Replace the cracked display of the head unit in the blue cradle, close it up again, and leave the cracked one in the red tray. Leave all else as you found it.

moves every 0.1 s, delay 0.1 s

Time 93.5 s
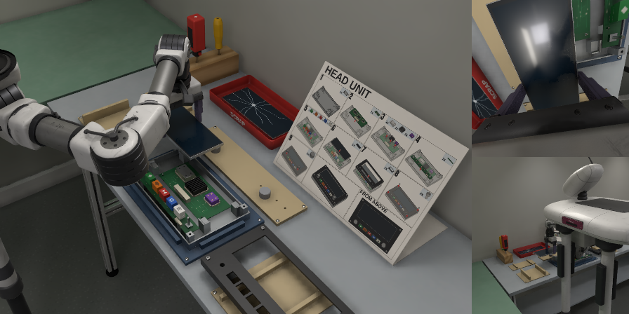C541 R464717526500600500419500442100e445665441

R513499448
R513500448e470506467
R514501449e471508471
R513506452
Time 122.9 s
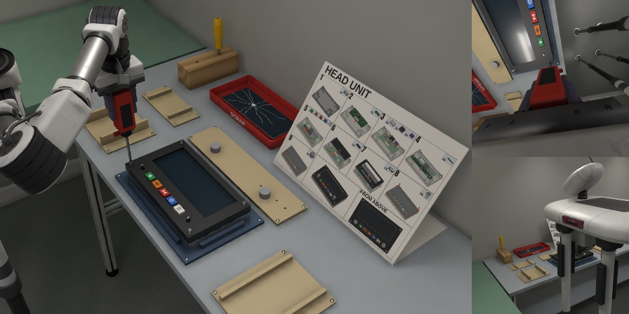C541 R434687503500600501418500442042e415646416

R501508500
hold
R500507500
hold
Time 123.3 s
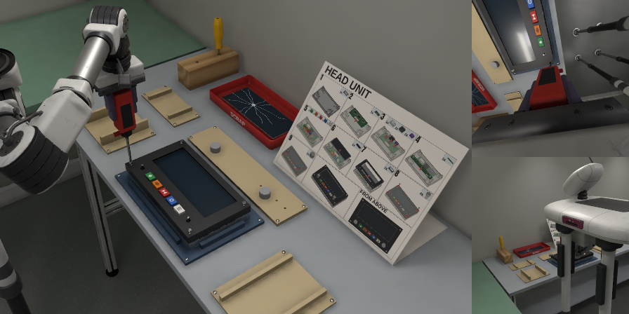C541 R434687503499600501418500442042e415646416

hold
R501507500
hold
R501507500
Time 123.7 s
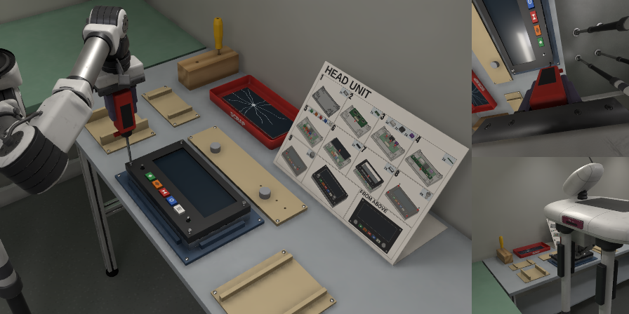C541 R434687503500600501418500442042e415646416

hold
R500508500
hold
hold
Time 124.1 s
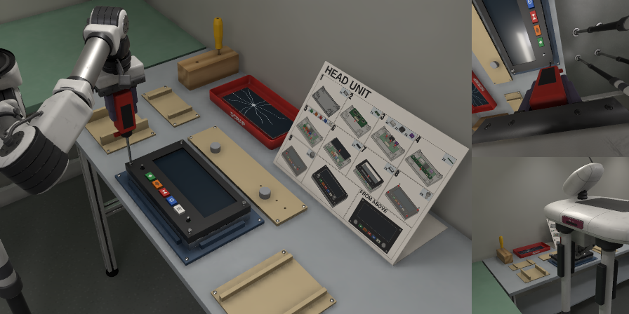C541 R434687503500600501418500442042e415646416

R501507500
hold
R501507500
hold
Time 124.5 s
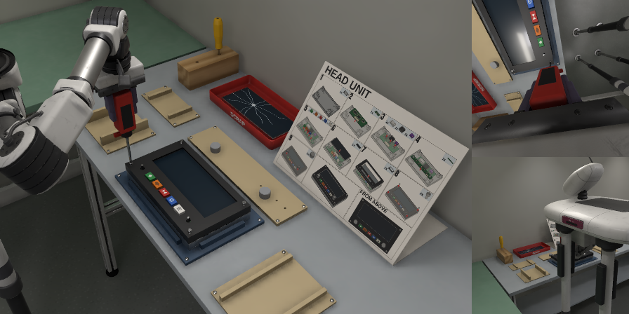C541 R434687503499600501418500442042e416646416

R501508500
hold
R500507500
hold
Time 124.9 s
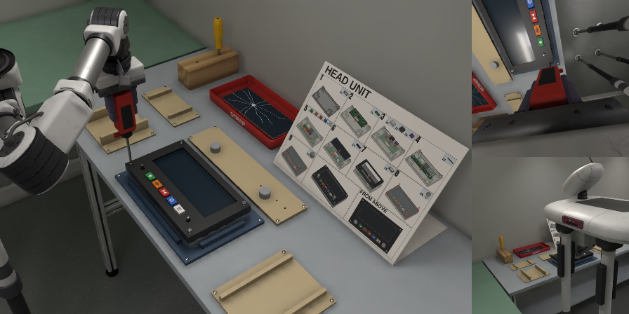C541 R434687503499600501418500442042e416646416

R500507500
R501507500
R501508500
hold
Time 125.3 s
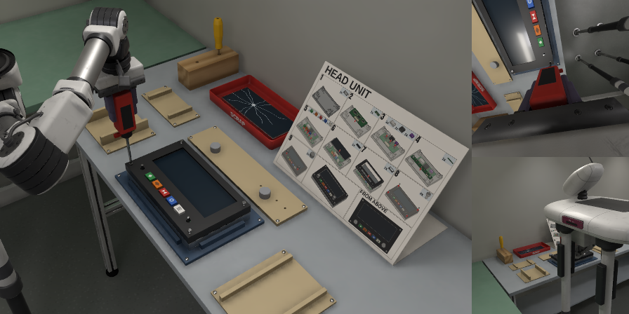C541 R434688503500600501418500442042e416646416

hold
hold
hold
hold
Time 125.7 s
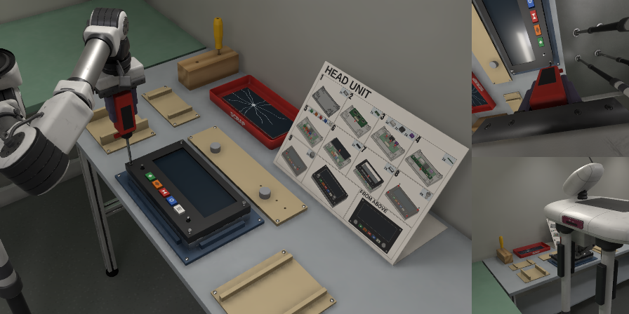C541 R434688503500600501419500441042e416646416

R501507500
hold
R501508500
hold
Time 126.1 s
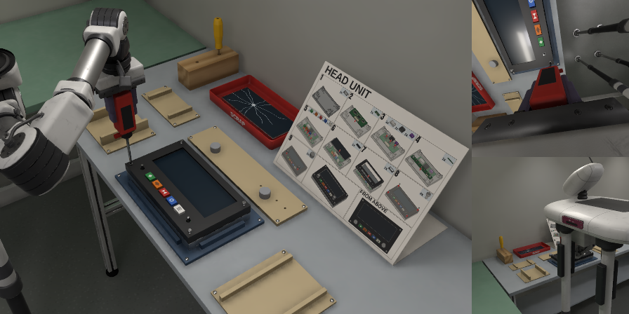C541 R434688503500600501419500441042e416647416

hold
R501503500
R501498500500501500500
R500497500500498500500
R500496500500494500500
R500496500500492499500
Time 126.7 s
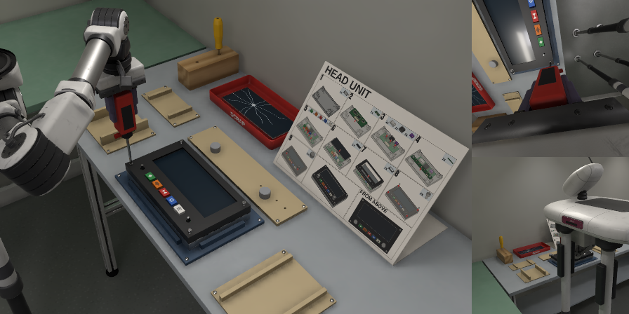C541 R434688503499600501421500439042e416647416

R500497500500493500500
R500499500500495500500
hold
hold
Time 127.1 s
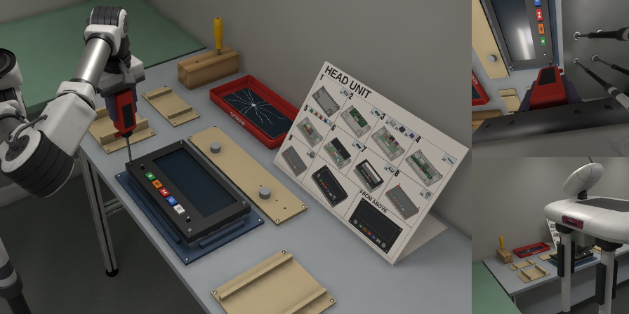C541 R434687503500600501426500432042e417648416

R500495500
R501491499
R505488492500501500500e487487496
R511488483499502500500e478484491
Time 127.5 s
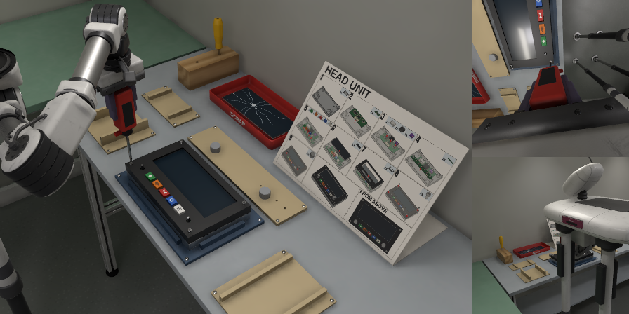C541 R434685503500600501426500432042e415646416

R521491471500502500500e472493486
R528496461500502500500e467495485
R533499455500503500500e468500484
R534499453499503500500e471496488
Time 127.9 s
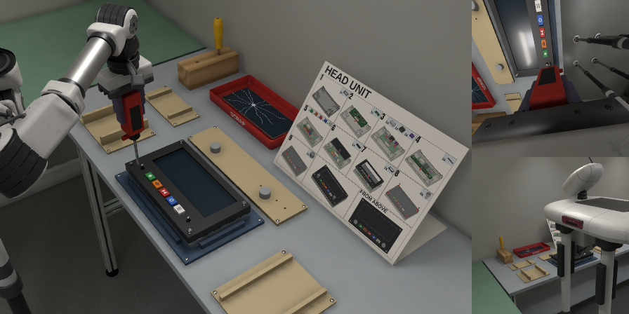C541 R443682489499600500424500435042e403644410

R534499453499503499500e475495492
R534499452499503499500e482499494
R534498452500503499500e490505495
R535499452500503500500e494505496
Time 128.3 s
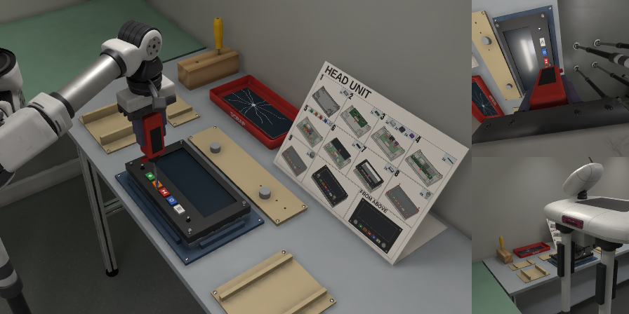C541 R455682472500600500422500438042e396643408

R534500454500503500500e494492501
R532500457499503499500e496489503
R526500464499502499500e500495502
R519502474
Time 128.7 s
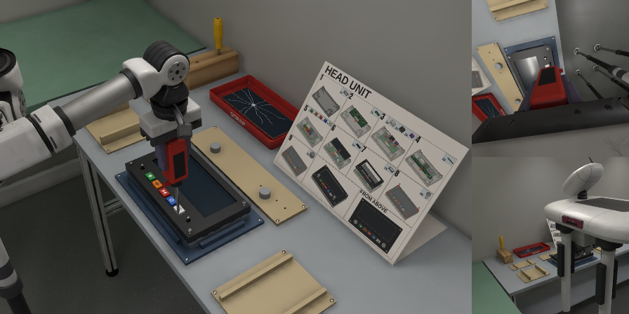C541 R469682453499600501419500441042e393642407

R510502486
hold
hold
R500499501500501500500
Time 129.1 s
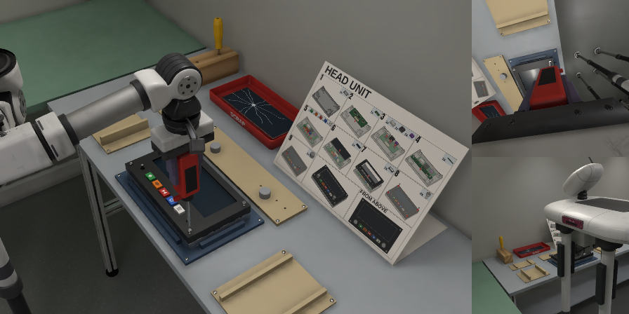C541 R474683446500600500419500442042e394643407

hold
hold
hold
R500503502
R499507503
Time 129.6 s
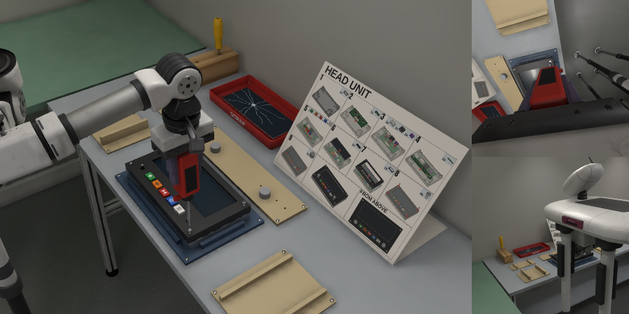C541 R474683446500600500418500442042e395643407

R499510502
R500511501
R500511500
R500511500
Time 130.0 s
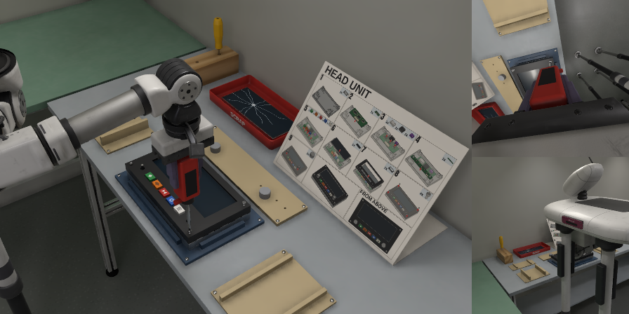C541 R473687446500600500418500442042e395645407

R500512500
R501511500
R501510500
R501509500
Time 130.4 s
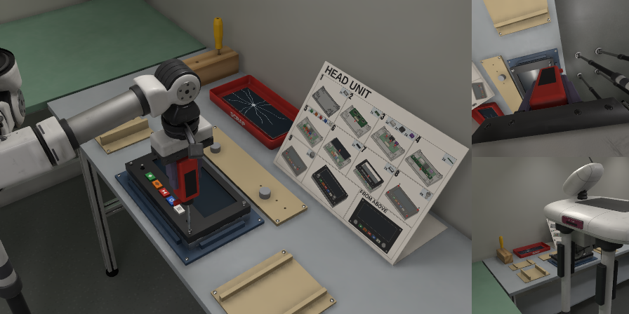C541 R473687446500600500418500442042e394645407

hold
hold
hold
hold
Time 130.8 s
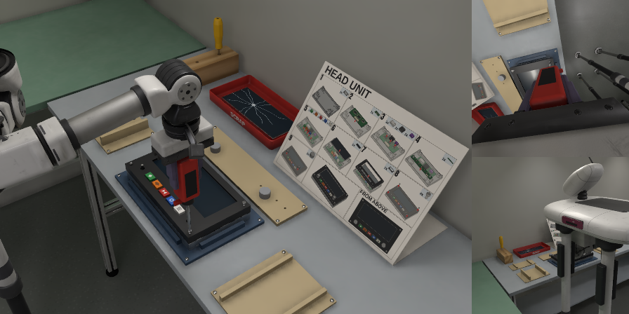C541 R473687446500600500418500442042e395645407

hold
R500509500
hold
hold
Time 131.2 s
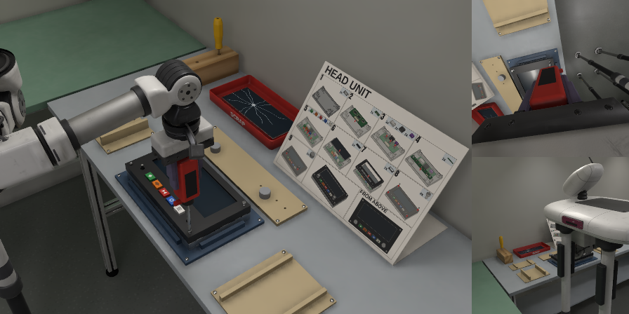C541 R473687446500600500418500442042e395645407

hold
hold
R500509500
hold
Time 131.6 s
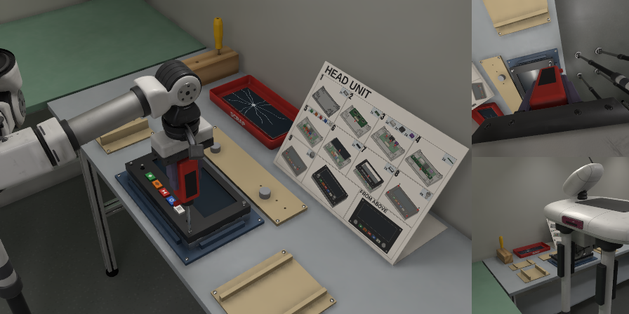C541 R473688446500600500418500442042e394645407

hold
R501509500
hold
hold
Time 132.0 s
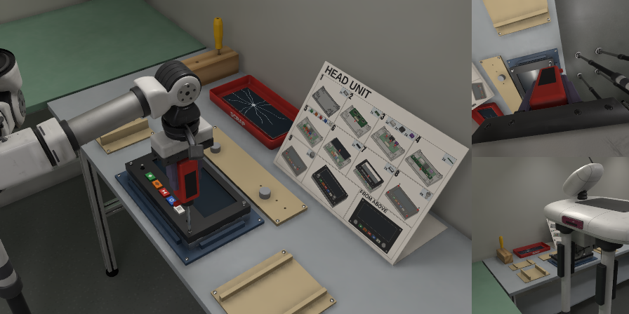C541 R473688446500600500418500442042e395645407

R500509500
hold
R500509500
hold
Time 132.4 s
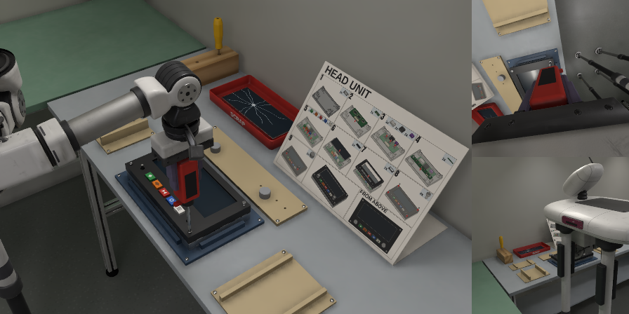C541 R473688446500600500418500442042e394645407

hold
R501509500
hold
R500509500
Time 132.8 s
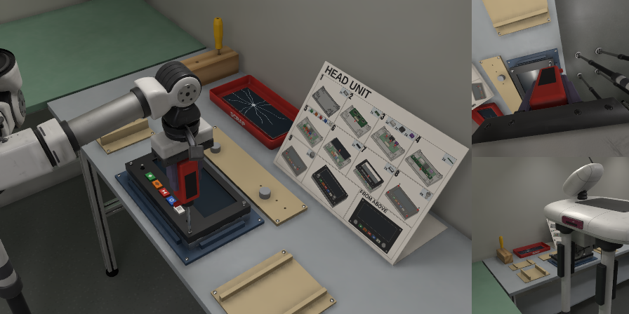C541 R473688446500600500418500442042e395645407

hold
R500509500
hold
hold
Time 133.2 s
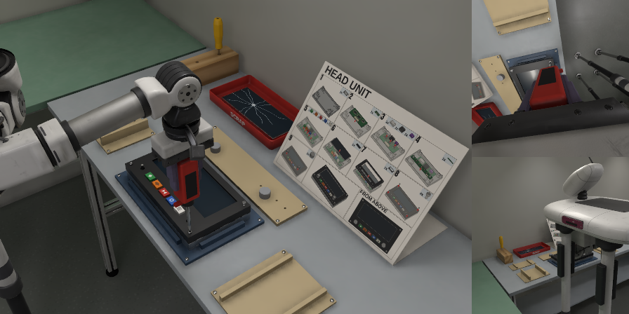C541 R473688447500600499420500441042e395645407

R500510500
hold
hold
R500505500
R500500500501501500500
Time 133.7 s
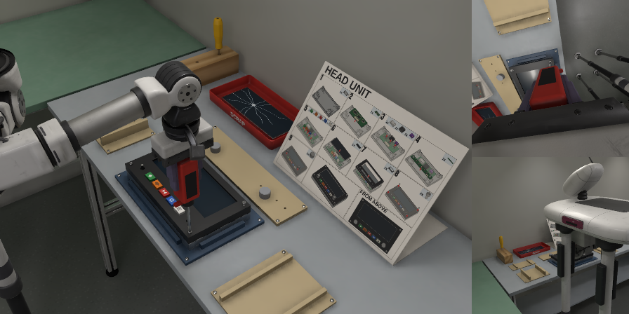C541 R473688447500600499420500441042e395645407

R500499500501498500500
R500498500501495500500
R500498500500492500500
R500498501500492500500
